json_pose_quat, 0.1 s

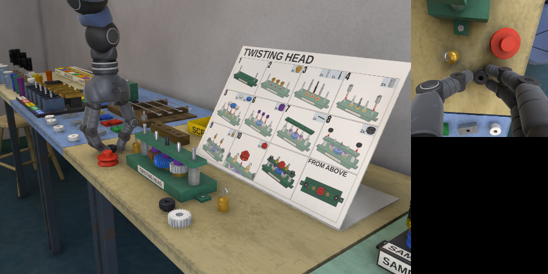R 540 234 23, 1 -1 -100, -99 -14 0, 23, tips 0 -24 177, 15 21 178, -15 23 178. Base. Camera 316 -657 334, 46 83 -31, 88 -48 0
{"arm": {"position": [0.540, 0.234, 0.023], "rotation": [0.001, 0.756, -0.655, 0.005], "gripper": 0.023, "thumb": [0.000, -0.024, 0.177], "index": [0.015, 0.021, 0.178], "middle": [-0.015, 0.023, 0.178]}, "base": [0.000, 0.000, 0.000]}

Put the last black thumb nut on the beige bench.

{"arm": {"position": [0.540, 0.233, 0.029], "rotation": [0.002, 0.756, -0.654, 0.006], "gripper": 0.041, "thumb": [0.000, -0.034, 0.177], "index": [0.015, 0.032, 0.178], "middle": [-0.015, 0.033, 0.178]}}
